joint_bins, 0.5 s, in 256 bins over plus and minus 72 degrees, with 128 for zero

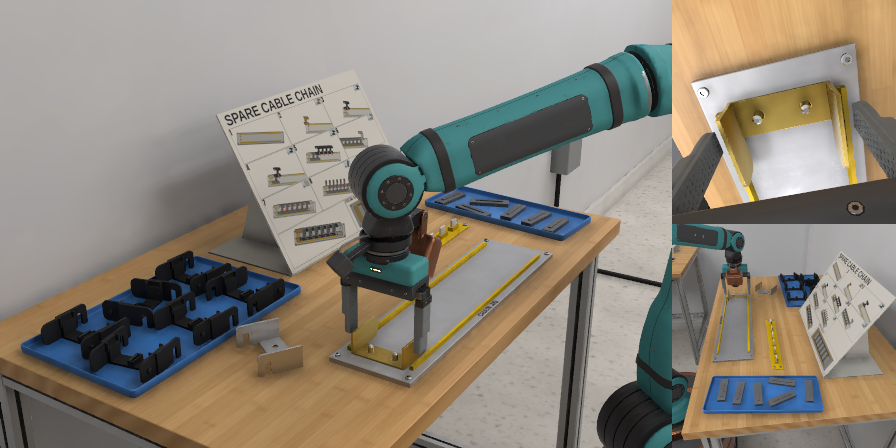R joints -63 -13 119 0 73 139, 270 404 894, 0 0 -100, 97 24 0, 101. Camera -521 1189 1504, 70 -61 -37, -67 -75 -2

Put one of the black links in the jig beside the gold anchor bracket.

131 139 113 128 133 122 235
